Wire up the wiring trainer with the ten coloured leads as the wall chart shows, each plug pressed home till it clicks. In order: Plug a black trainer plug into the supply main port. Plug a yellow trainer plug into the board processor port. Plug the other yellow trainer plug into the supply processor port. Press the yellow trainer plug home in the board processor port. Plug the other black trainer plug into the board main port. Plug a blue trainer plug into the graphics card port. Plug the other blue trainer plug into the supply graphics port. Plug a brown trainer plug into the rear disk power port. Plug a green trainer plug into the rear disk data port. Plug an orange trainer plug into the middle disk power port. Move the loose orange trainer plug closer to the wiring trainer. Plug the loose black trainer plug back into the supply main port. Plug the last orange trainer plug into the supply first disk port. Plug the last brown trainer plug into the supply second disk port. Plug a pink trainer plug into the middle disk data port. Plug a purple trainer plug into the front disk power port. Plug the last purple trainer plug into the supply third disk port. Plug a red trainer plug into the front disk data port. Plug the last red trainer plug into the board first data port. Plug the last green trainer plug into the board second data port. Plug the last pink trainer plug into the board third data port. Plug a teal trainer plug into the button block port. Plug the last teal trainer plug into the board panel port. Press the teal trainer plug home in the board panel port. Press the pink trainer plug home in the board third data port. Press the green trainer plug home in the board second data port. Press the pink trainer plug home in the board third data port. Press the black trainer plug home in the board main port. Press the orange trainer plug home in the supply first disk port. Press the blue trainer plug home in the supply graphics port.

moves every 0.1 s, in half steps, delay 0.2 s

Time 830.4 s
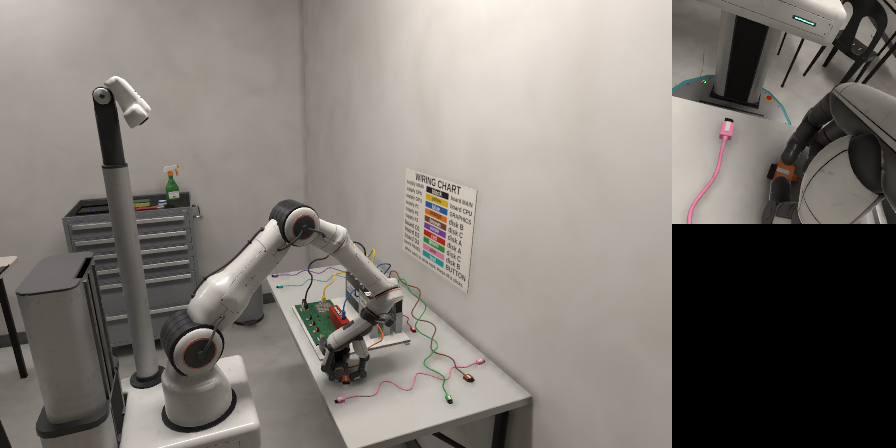C517 R506702514502597476400500492006t525546654i525584657m509562597r486557586l470557578e474572493

hold
Rm500501497r499501497l500501497
hold
Rm500502498r500502498
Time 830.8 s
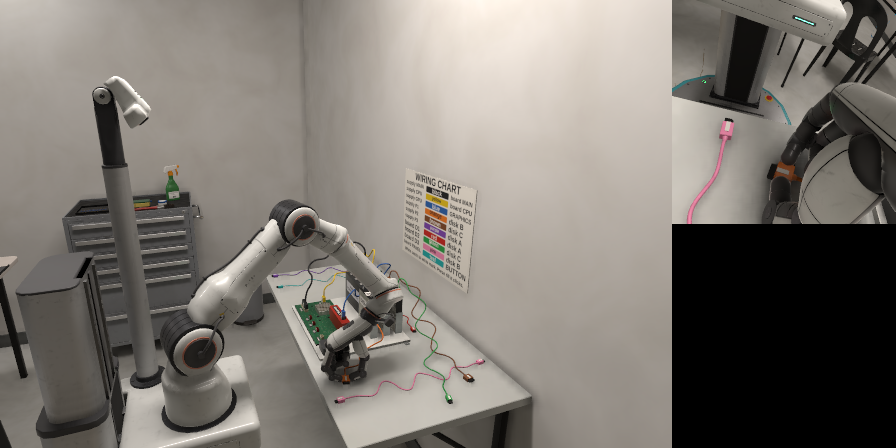C517 R506702514502597476400500492006t525546654i525584657m509562592r486558582l470559574e474572493

R500494500
R500488500
R500478503501500498500
R500466503
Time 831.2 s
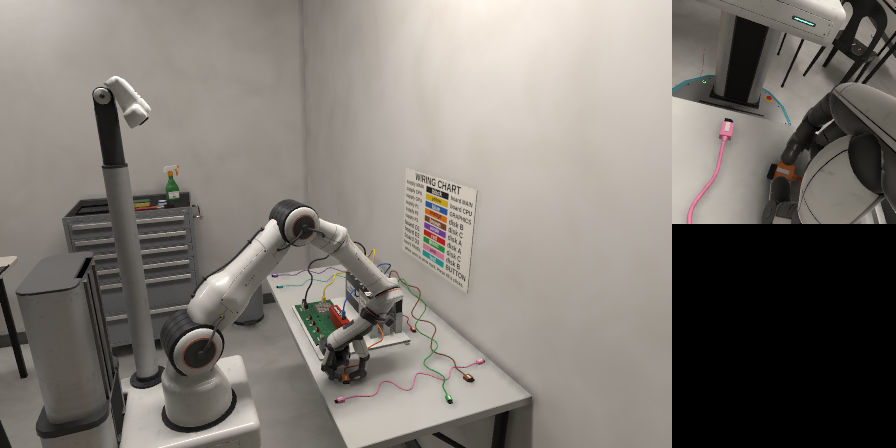C517 R506702514502597476400500492007t525546654i525584657m509564589r486560580l469559572e474572493

R503450502
R508432503501498498500
R514414501502496497500
R520404501502494494500
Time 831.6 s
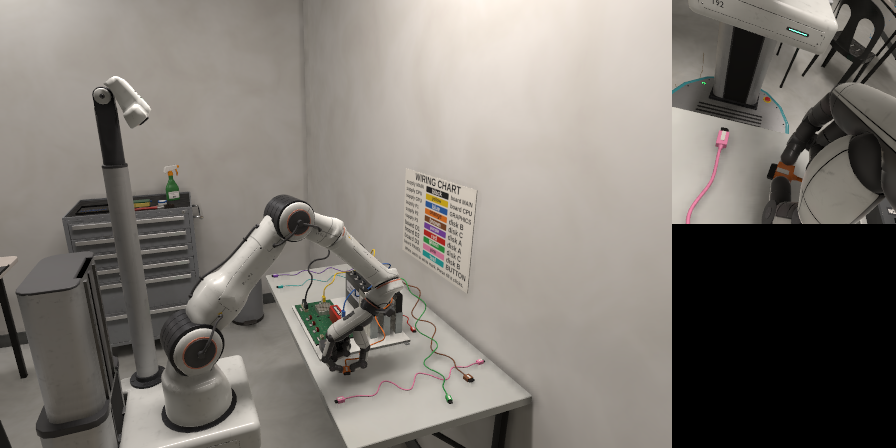C517 R507693515503597477400501492007t525546654i525584657m509564589r486560580l469559572e471569492

R524400501503494492500
R528398507503492490500
R528398517503490490500
R526400528504490488500
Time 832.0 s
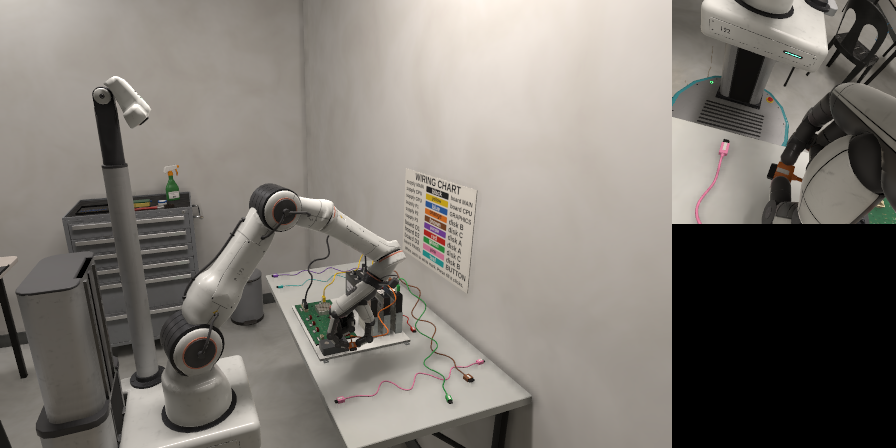C517 R511672516509598481401507487007t525546654i525584657m509564589r486560580l469559572e464561487

R520410542504488485500
R519416556505488484500
R516426566506488482500
R514432575509488482500
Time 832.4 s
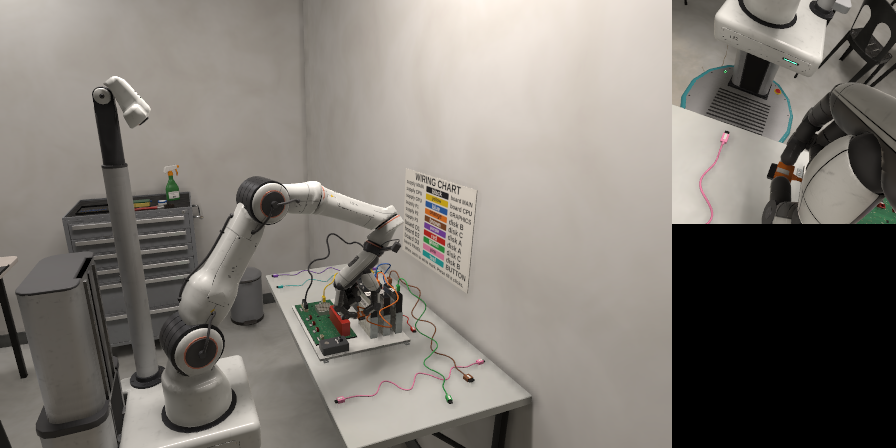C517 R517651524521597486404518479007t525546654i525584657m509564589r486560580l469559572e457556485

R511438583512488482500
R510446587516490480500
R509452589522490479500
R507456587525492479500
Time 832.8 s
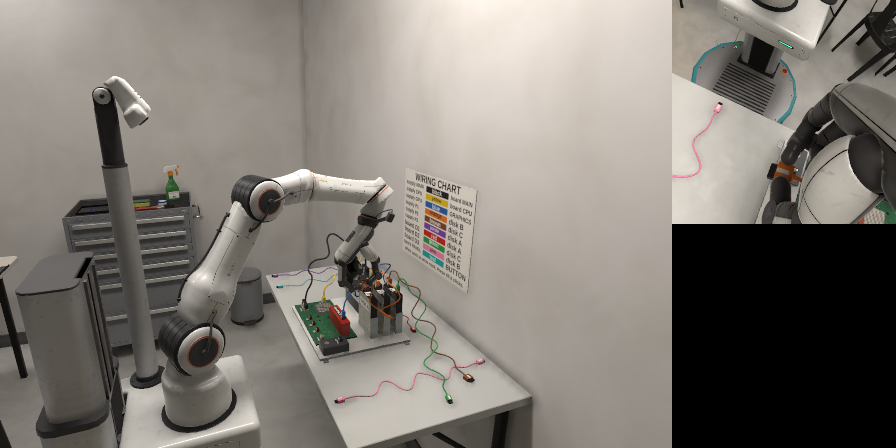C517 R521637542534594495409532473007t525546654i525584657m509564589r486560580l469559572e454556488

R506460589529494480500
R506464592533494481500
R506466592536494480500
R506468592538494481500
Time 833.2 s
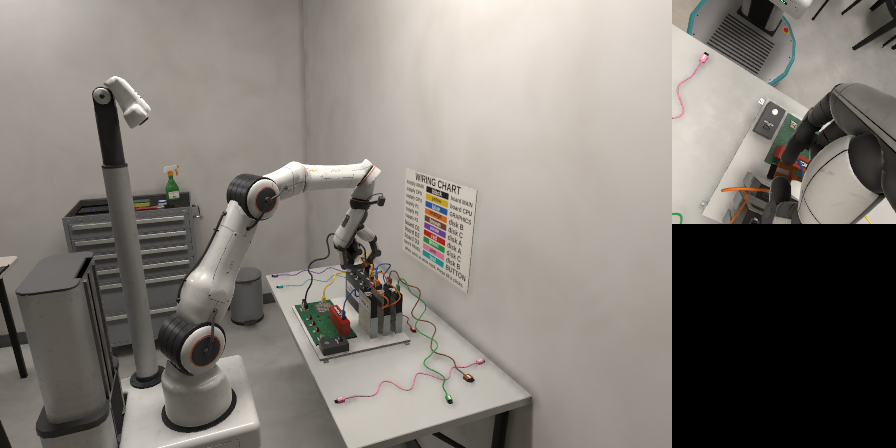C517 R523628563547587514416549477007t525546654i525584657m509564589r486560580l469559572e451556490

R506472589541494484500
R507474590542494485500
R509474591543496488500
R508478593544496489500
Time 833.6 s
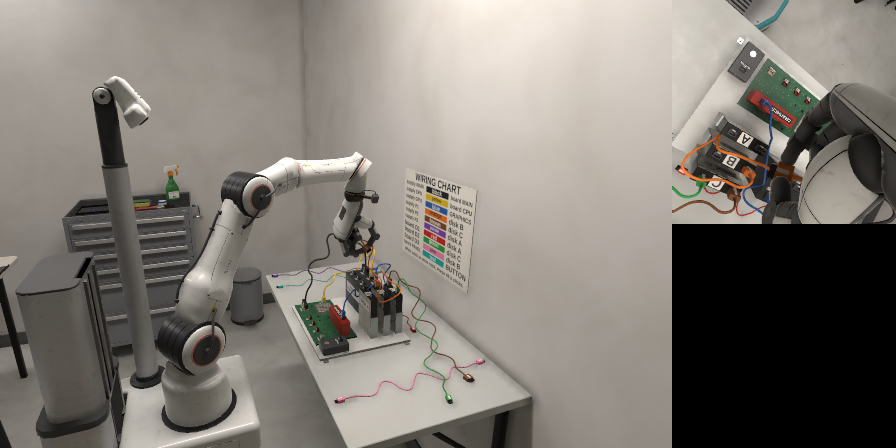C517 R525622582554576534422561487007t525546654i525584657m509564589r486560580l469559572e448554490

R509482591545496492500
R509482591546496493500
R512484591547498496500
R512486594547500499500
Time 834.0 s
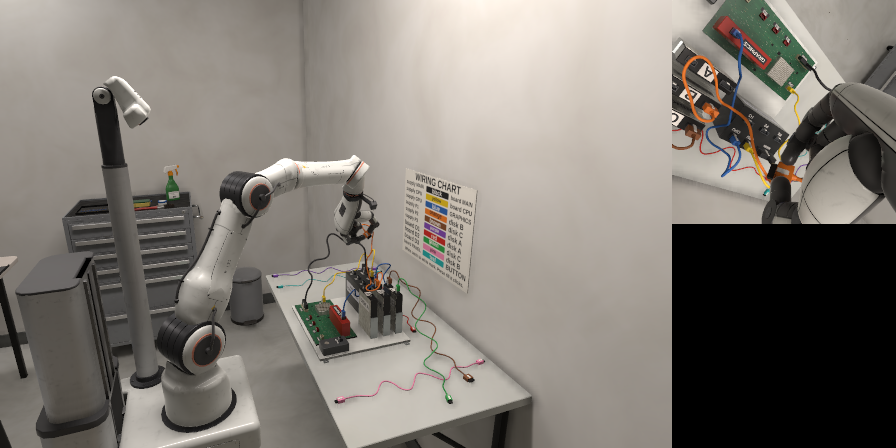C517 R527616606558557558427567508007t525546654i525584657m509564589r486560580l469559572e447554490

R514488595544500502500
R515490596543502504500
R516490599543506506500t502520491i504481490r499501499
R514492598540510511500
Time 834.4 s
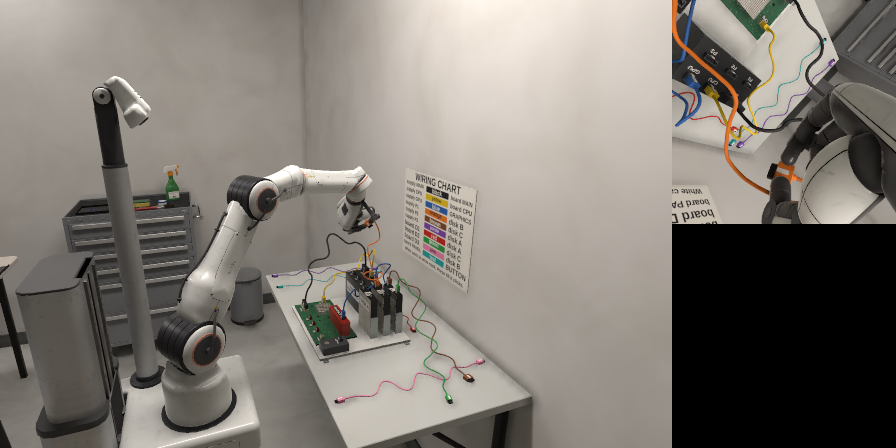C517 R530612628558537573426561529007t525546654i525584657m509564589r486560580l469559572e450557494

R516494599537516514500
R517498598533518516500
R515502594529520518500
R512506584525520517500
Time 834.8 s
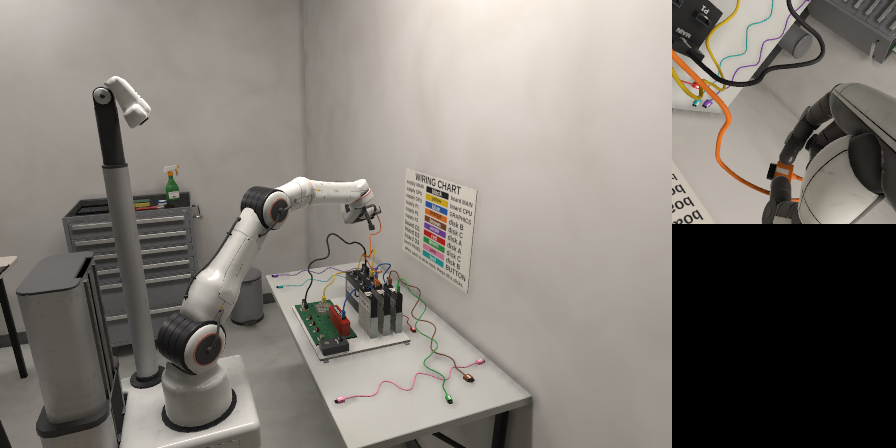C517 R533610648562524575425545548006t525547654i527585657m509564589r485561579l469559572e455566504

R508512567520520513500
R501522547516516512500
R497520526511512509500
R500510510
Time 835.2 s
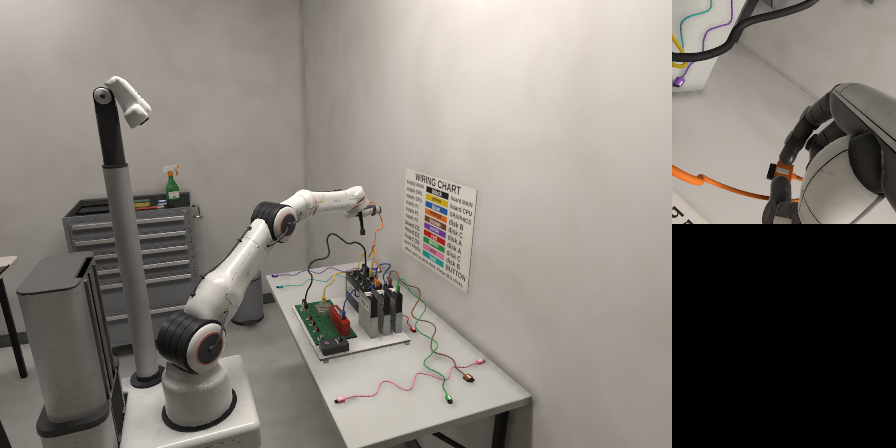C517 R536612666570522568429526565006t525547654i527585657m509564589r485561579l469559572e458579516

hold
hold
hold
R505502484503498500500
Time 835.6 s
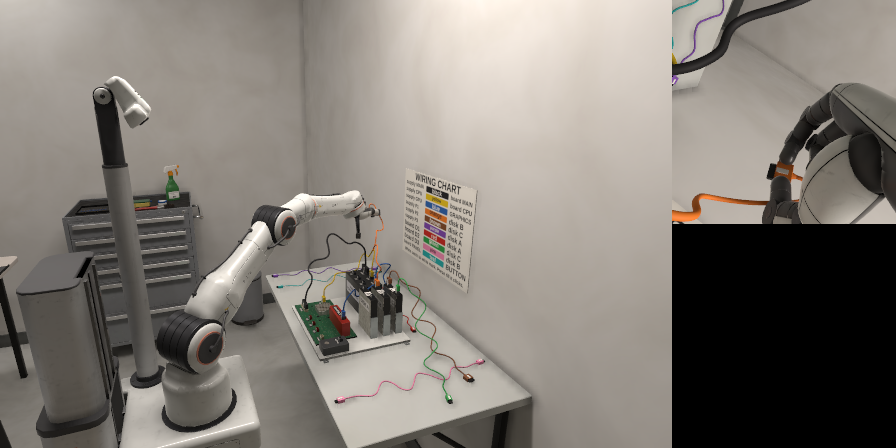C517 R536615670573521565432520570006t525547654i527585657m509564589r485561579l469559572e458582518

R509506469
R515508453503498502500
R512512446506498505500
R507514437510500510500
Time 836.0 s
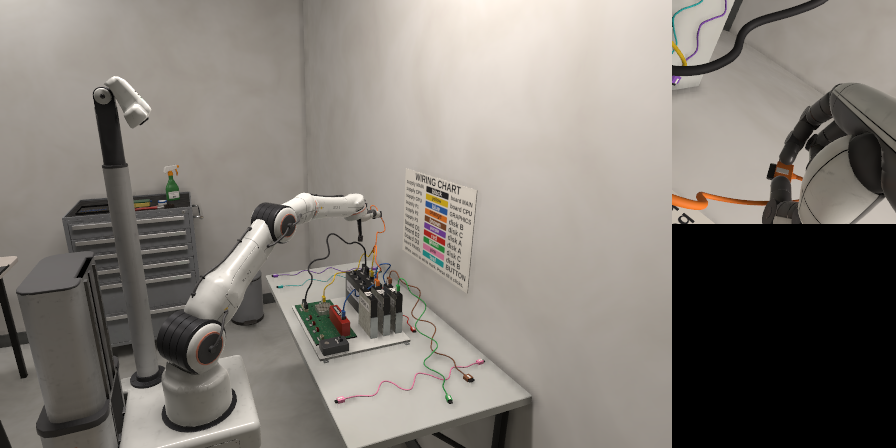C517 R538616666572520566431519570006t525547654i527585657m509564589r485561579l469559572e458580516

R497516433510500516500
R478516434512502520500
R464524439514506524500
R454536445513510528500
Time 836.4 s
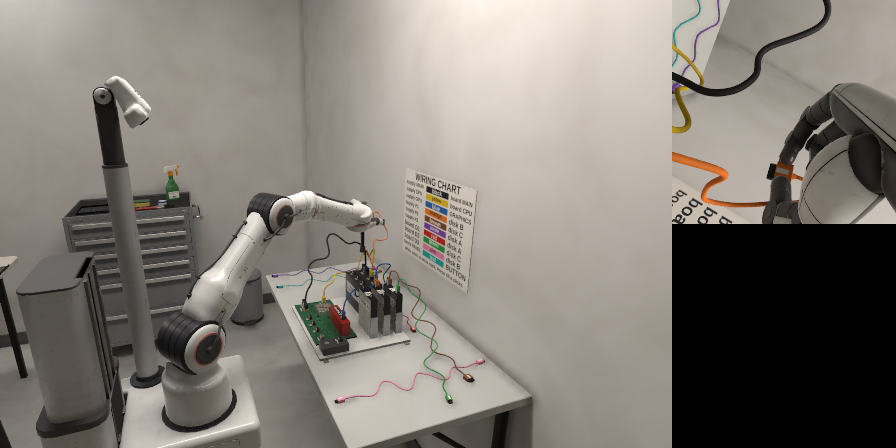C517 R538619653570522568429508570006t525547654i527585657m509564589r485561579l469559572e458571508

R450552450509514533500
R447562461504520531500
R448568469499526527500
R455568480492528519500
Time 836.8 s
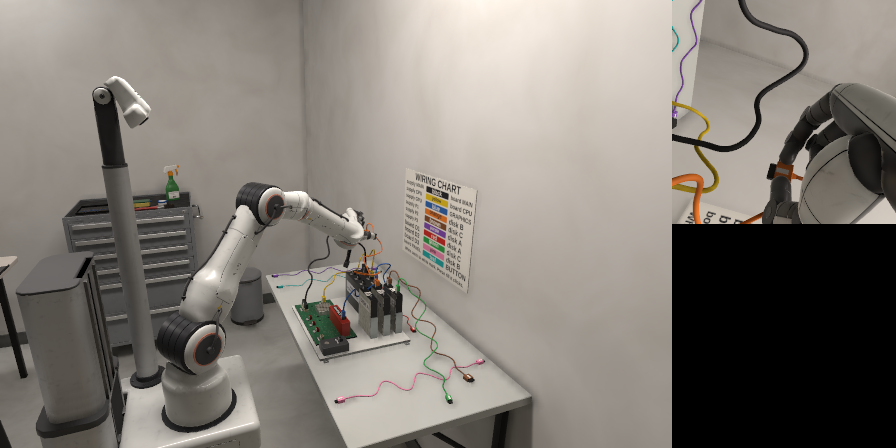C517 R529629641570531564436486576006t525547654i527585657m509564589r485561579l469559572e453563501

R463566486487528513500
R471560492487524507500
R476560499486520504500
R483556505487516500500
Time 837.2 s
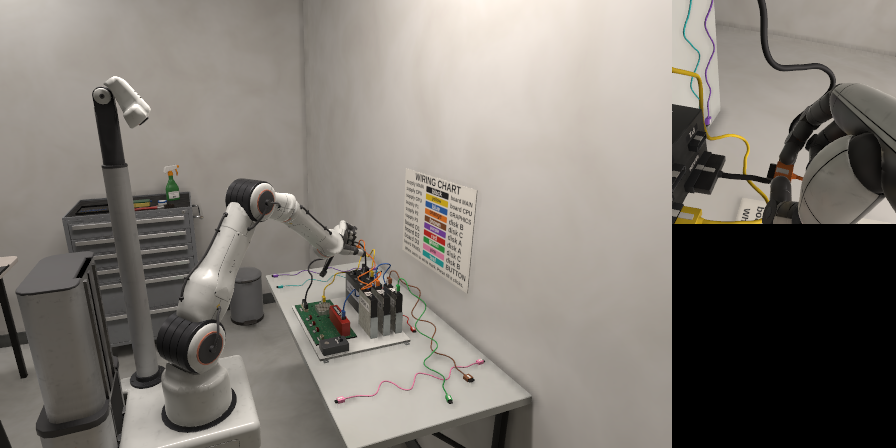C517 R521644637576544548455483588006t525547654i527585657m509564589r485561579l469559572e447560502

R487552510488512496500
R491542511492506497500
R495532509497504498500
R498520506498502499500
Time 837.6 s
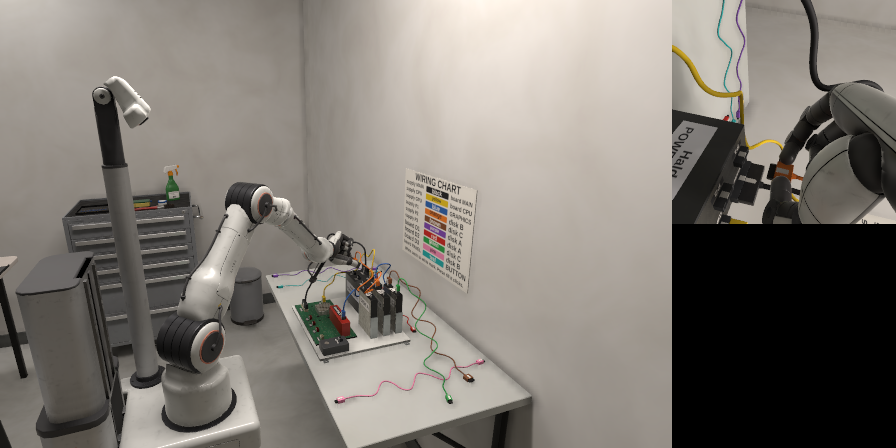C517 R519655637580547536464490593006t525547654i527585657m509564589r485561579l469559572e444564508

R498512503
R499504502
R497502500
R498500499
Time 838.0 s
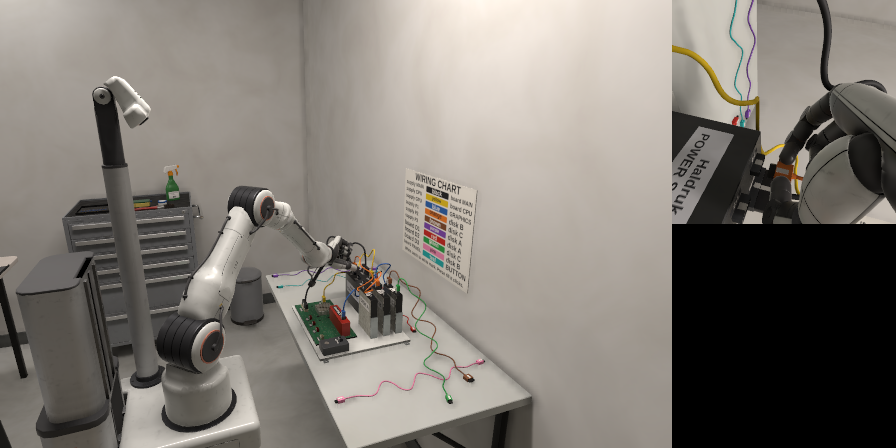C517 R518661639581547534466493594006t525547654i527585657m509564589r485561579l469559572e445567512

hold
hold
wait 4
R498498496t502521490i502479488r500501500
R497500498500502500500t502522490i502478488
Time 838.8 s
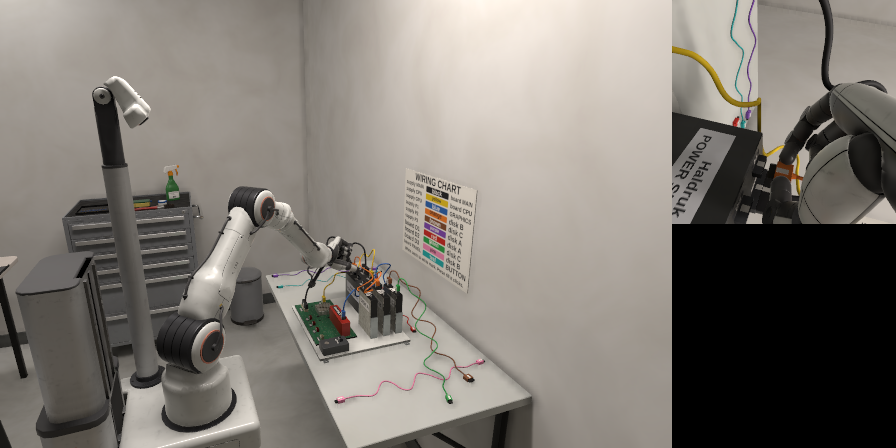C517 R518662639581547534465493594006t525547654i527585657m509564589r485561579l469559572e445567512

R497500498
R496502499498502499500
Rt503523489
R497502498i490483490
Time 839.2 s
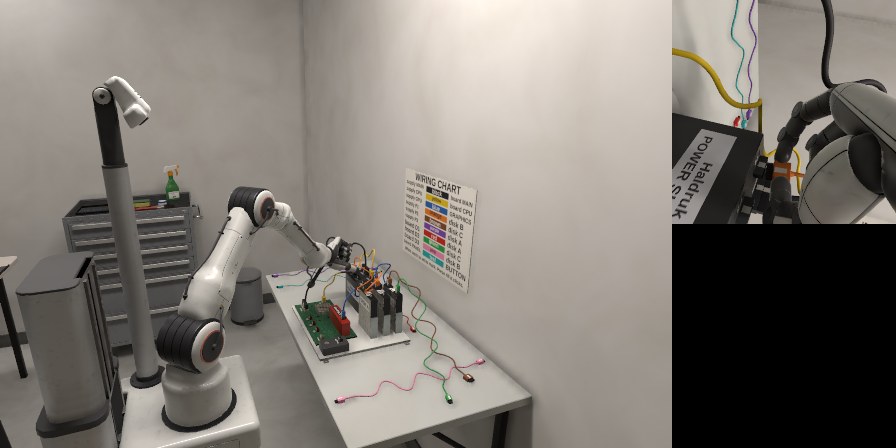C517 R518662639582547533466493594005t524547655i537582657m509564589r486561579l469559572e445567512

R498504496
R498504499t507524488i494480488
R498502499i502475485
R498502499
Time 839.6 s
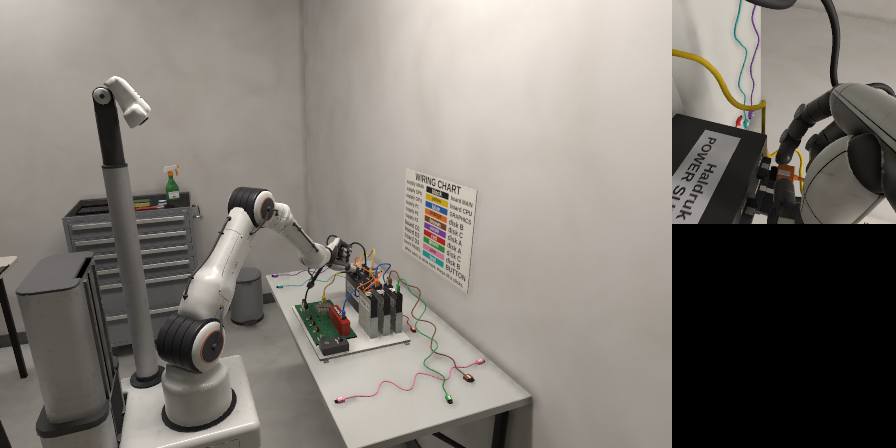C517 R518663639582547532467493594005t520548655i528584659m509564589r486561579l469559572e445568513

hold
hold
hold
hold
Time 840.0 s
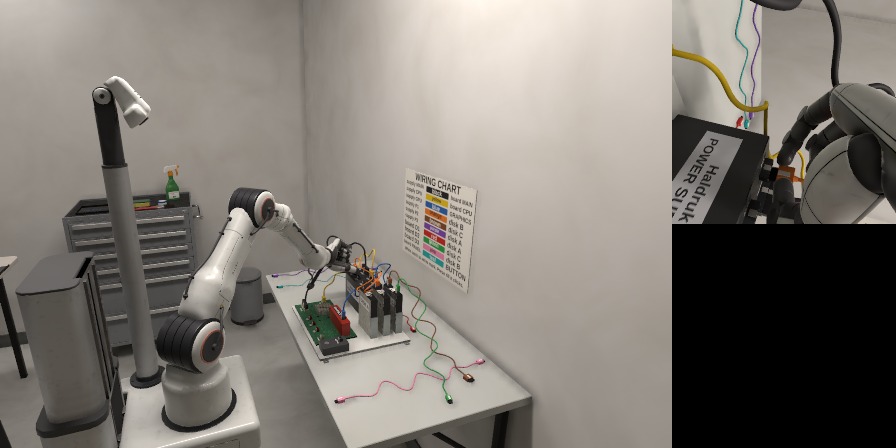C517 R518664639582547532467493594005t521547656i529583659m509564589r486561579l469559572e445568513

R498496496
R498494496
R498492496506496499500
R497492498511490499500
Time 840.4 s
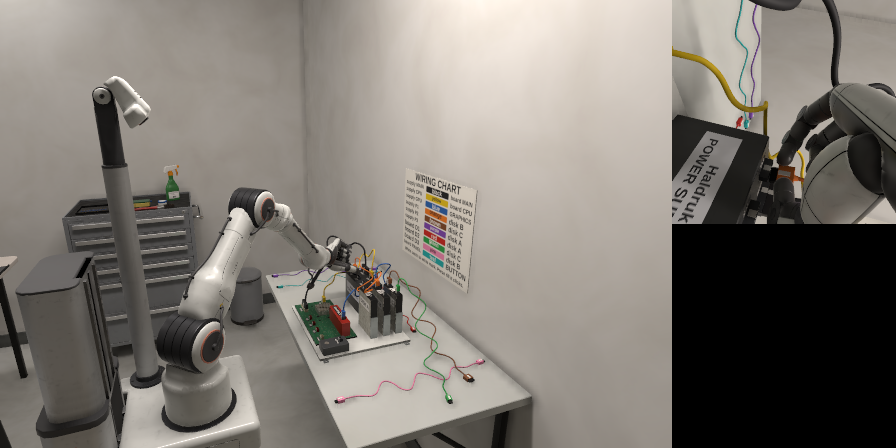C517 R518664639582547532467493594005t520548656i529583659m509564589r486561579l469559572e445568513

R497496498509492502500
hold
R500500497
R500502497
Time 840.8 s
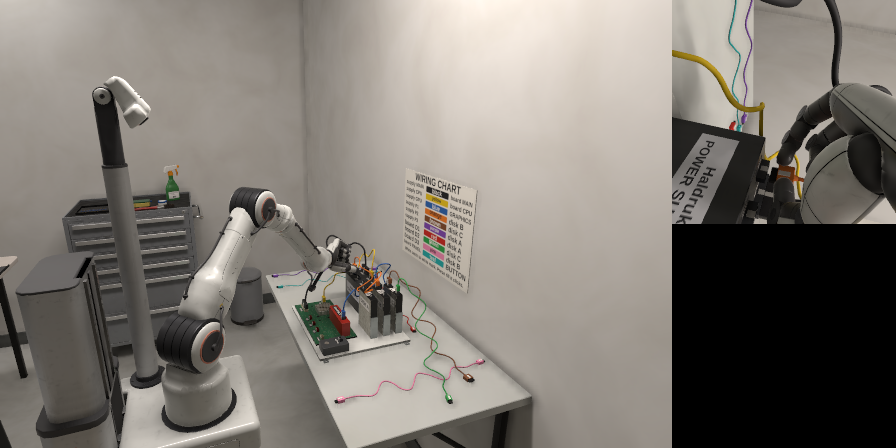C517 R517663639581545538463489592005t520548656i529583659m509564589r486561579l469559572e446568512

hold
R498500499501500498500
R498502499
R498504496
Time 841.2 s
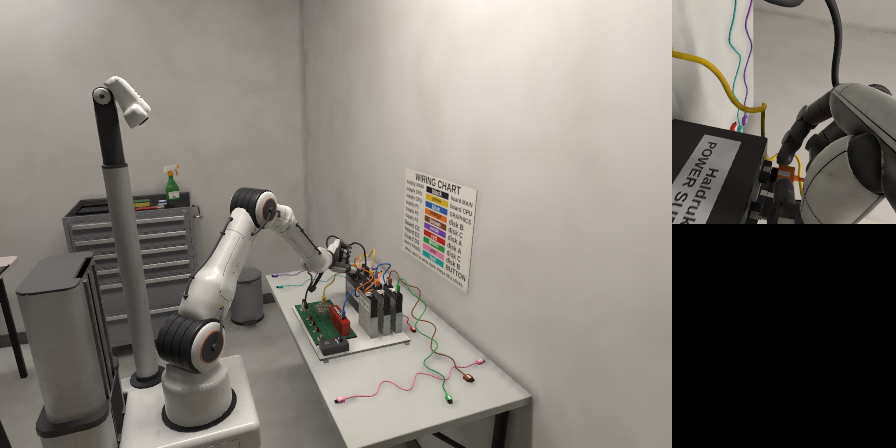C517 R517664640580546538463488592005t520548656i529583659m509564589r486561579l469559572e446568512

hold
R500502497
hold
hold
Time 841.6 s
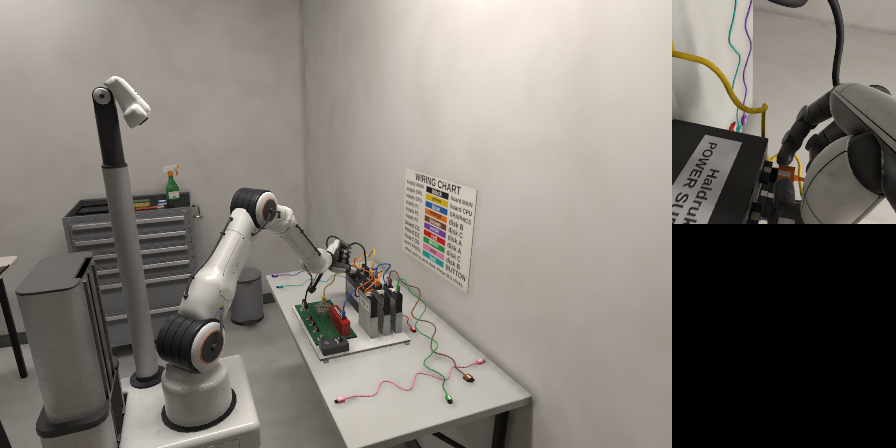C517 R517664640580545539462488592005t520548656i529583659m509564589r486561579l469559572e446568513

R498498496
R498494496500500500500
R498494496504500498500
R498494496508500499500
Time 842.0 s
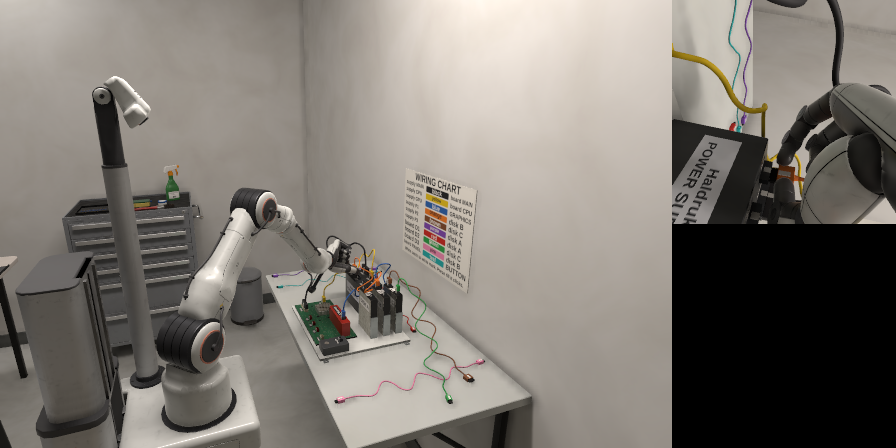C517 R517664640580545539463488592005t520548656i529583659m509564589r486561579l469559572e446568513

R498496496
hold
hold
hold
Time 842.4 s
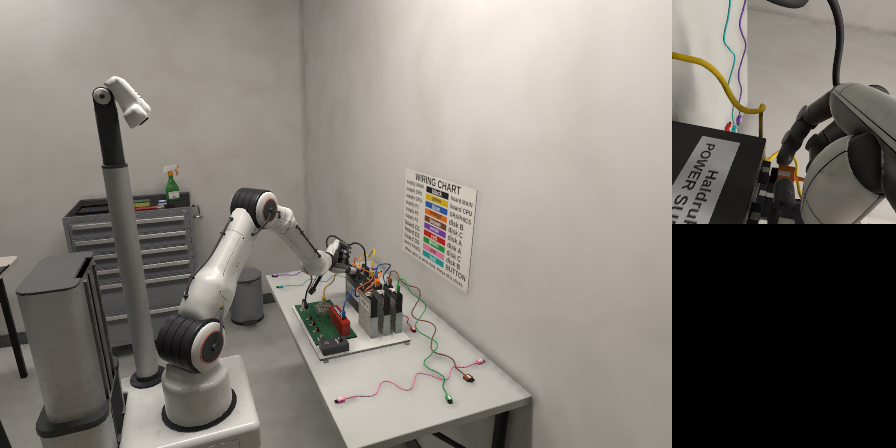C517 R517663639580544540462485591005t520548656i529583659m509564589r486561579l469559572e446568513

R498496499500498503500
hold
R500498497
hold
R498502496
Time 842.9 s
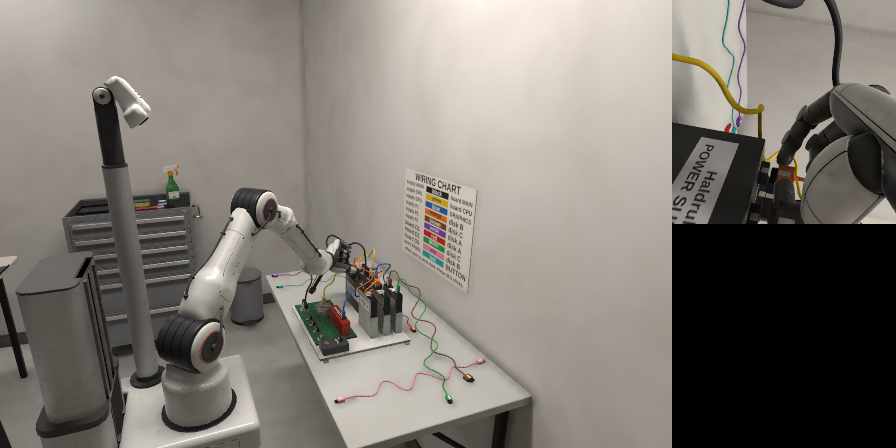C517 R517663640580545541462484591005t520548656i529583659m509564589r486561579l469559572e446568512

R497502498
R498502499
R500502497
hold
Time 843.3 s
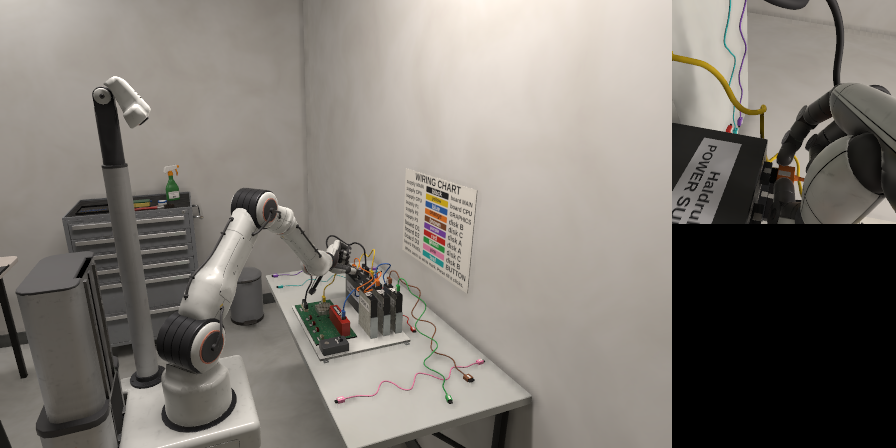C517 R517664639579545541462484591005t520548656i529583659m509564589r486561579l469559572e447569513

hold
hold
R498502496504498495500
R497502495506498489500
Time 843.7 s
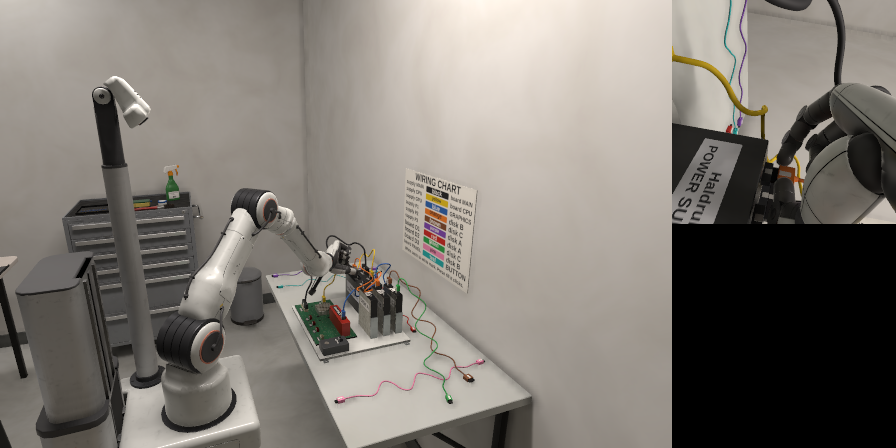C517 R517664639579545541462484591005t520548655i529583659m509564589r486561579l469559572e447569513

R497504495505500491500
R498504496
R498506496
R498506496500500500500
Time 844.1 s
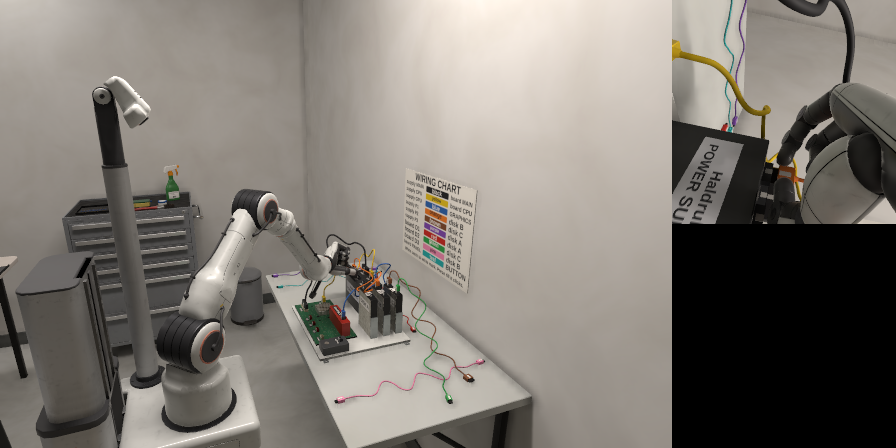C517 R516664639581539543460483590005t520548655i529583659m509564589r486561579l469559572e447569513

hold
hold
R498508496502500497500
R499512494505502494500
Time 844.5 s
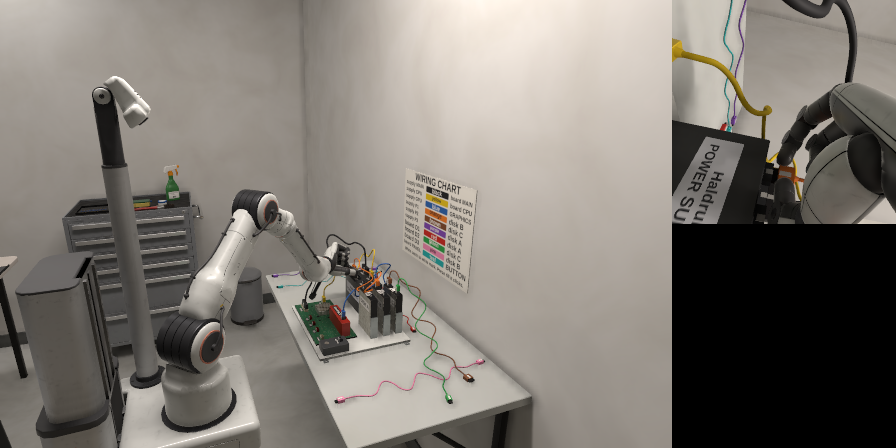C517 R516664639581539543460483590005t520548655i529583659m509564589r486561579l469559572e447570514

R499514494
R499516494
R499518494
R499520494
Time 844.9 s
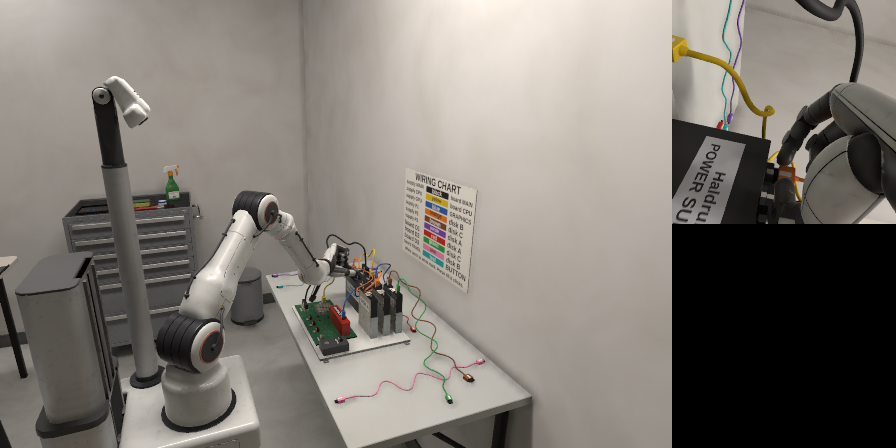C517 R516664639583535544460482590005t520548655i529583659m509564589r486561579l469559572e447571515

hold
R501518496
hold
hold
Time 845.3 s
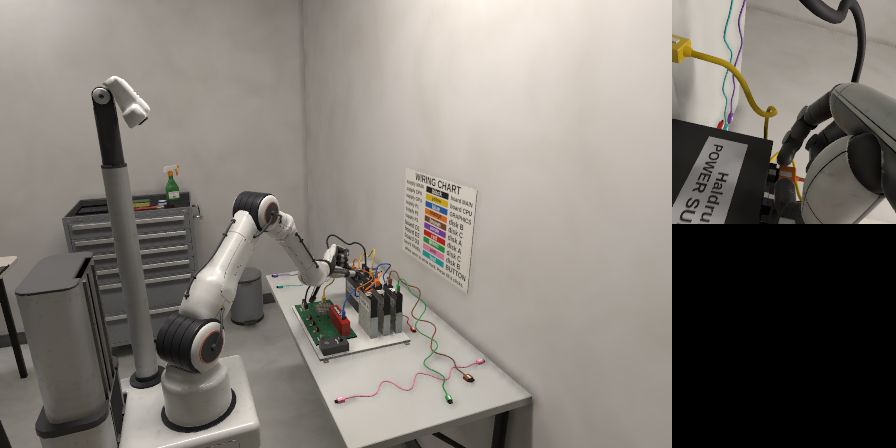C517 R516665639583535544460482590004t519548655i529583659m509564589r486561579l469559572e447571515

R499510494
R499506494
hold
hold
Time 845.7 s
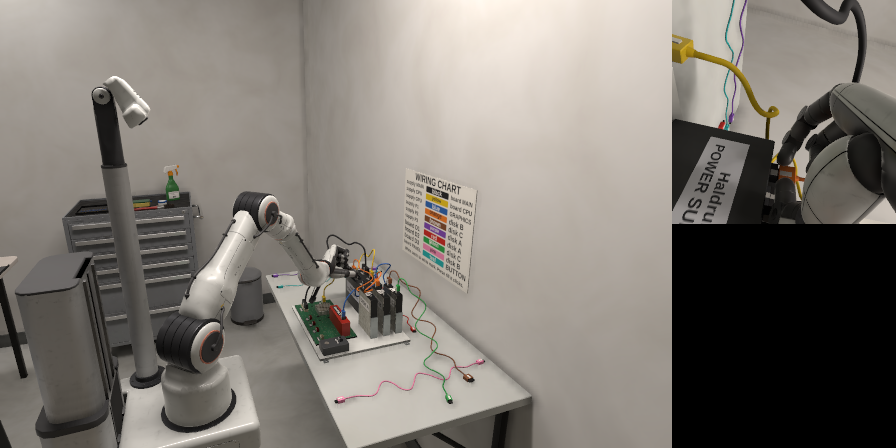C517 R516666639583535544460482590004t519548655i529584659m509564589r486561579l469559572e447571515

R498502496t507521490i501477486m500500501r500500501l500500501
R498498496500500500500t506510495i499488491m500498507r500500504l501499502
Rt506498499i499502496m500497511r500498506l501498506
R501494496t505493499i498509497m500500509r500496511l501498507
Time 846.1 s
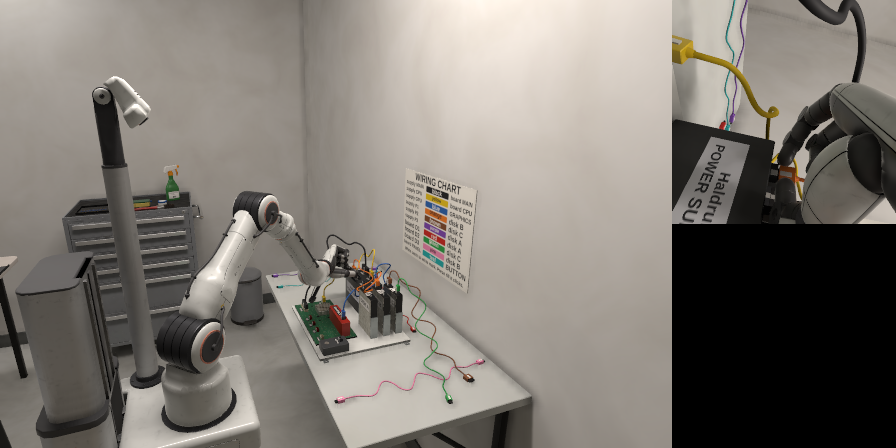C517 R516666639583536543460482590005t518548655i527584660m509564590r486561580l469559573e447571515

Rt506493500i498510498m500501509r500497509l500498505
Rt503494500m500500506r500499506
R501494498492504501500t501498500i499501500r500500503l500500502
R503492500482506503500l501500502
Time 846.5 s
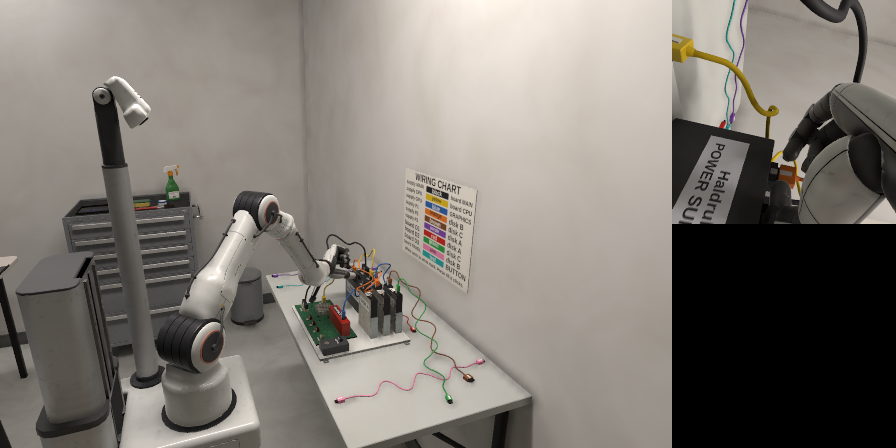C517 R516665639583535544460482590015t524541654i525593656m509562603r486557591l469556580e447571515

R504488501478506505500l501500502
R503492500478506505500l501500502
R503492500482504506500l500500502
R500492500486502504500
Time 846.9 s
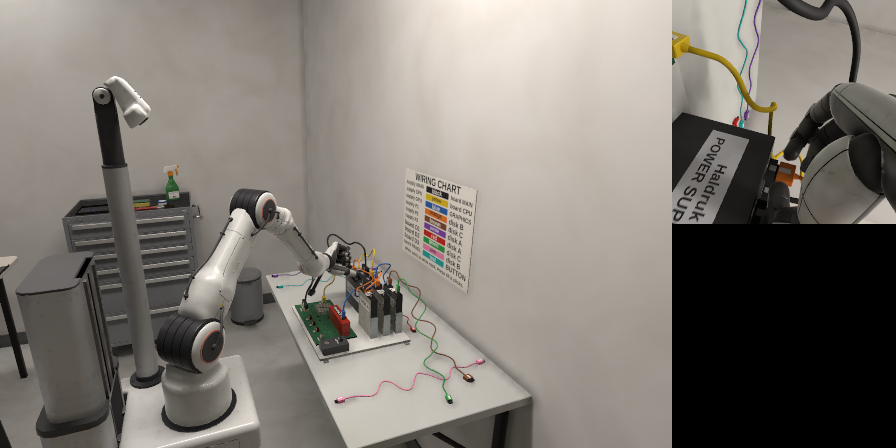C517 R518665639584542535464493593016t525540654i524593656m509562605r486557594l469556582e445569514

Rl501499501
Rl501499501
hold
hold
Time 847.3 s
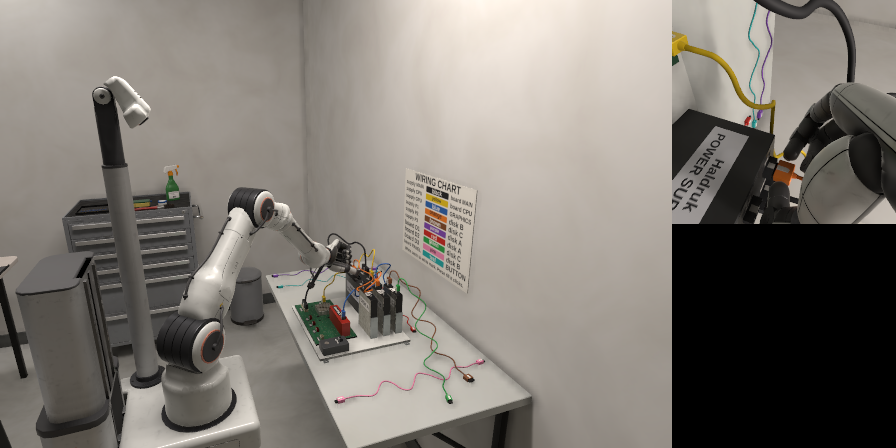C517 R518665639583547530466500594016t525540654i524593656m509562605r486557594l470555584e444568513

R500496497t500505500i501495500
hold
Ri501495500
Ri500495500
Rt500502500i499500500
hold
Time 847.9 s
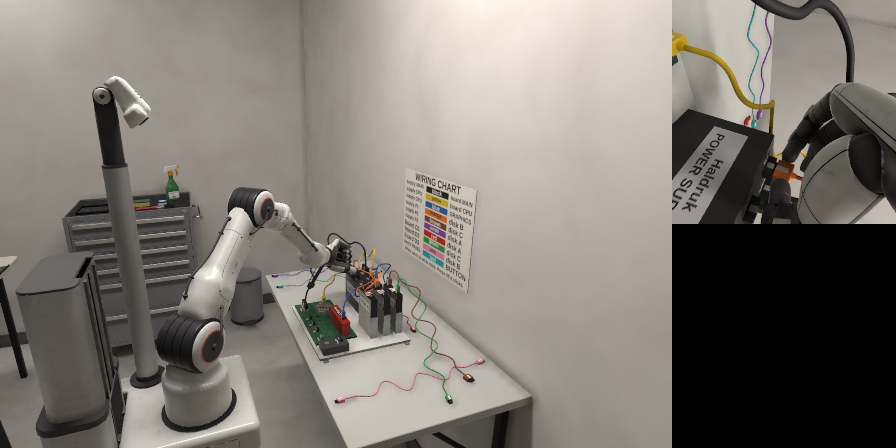C517 R518664639583547530466500594009t525545654i525589657m509562605r486557594l470555584e444568513

Rt500502499i501496498
Rt501508496i502488495m500500496r500500496l500501497
Rt501510495i503486494m500499495l501501496
Rt500506498i501491497m500500495r500500496
